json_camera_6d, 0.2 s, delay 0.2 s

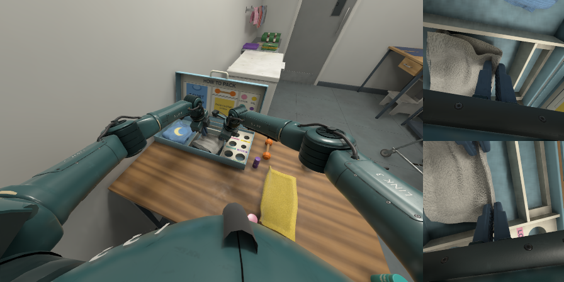R 51 -19 730, -25 39 89, 36 -81 46, 4. L -35 -44 752, 20 54 81, 37 -81 45, 8. Base. Head 8 45. Camera 555, 0 -71 -71
{"right": {"position": [0.051, -0.019, 0.730], "rotation": [-0.900, -0.430, -0.065, 0.356, -0.813, 0.461], "gripper": 0.004}, "left": {"position": [-0.035, -0.044, 0.752], "rotation": [-0.909, -0.207, 0.363, 0.366, -0.813, 0.452], "gripper": 0.008}, "base": [0.000, 0.000, 0.000], "head": [0.140, 0.785]}

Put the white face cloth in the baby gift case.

{"right": {"position": [0.058, -0.017, 0.751], "rotation": [-0.907, -0.416, -0.063, 0.353, -0.835, 0.421], "gripper": 0.000}, "left": {"position": [-0.032, -0.042, 0.772], "rotation": [-0.909, -0.211, 0.360, 0.358, -0.837, 0.413], "gripper": 0.006}, "base": [0.000, 0.000, 0.001], "head": [0.142, 0.785]}
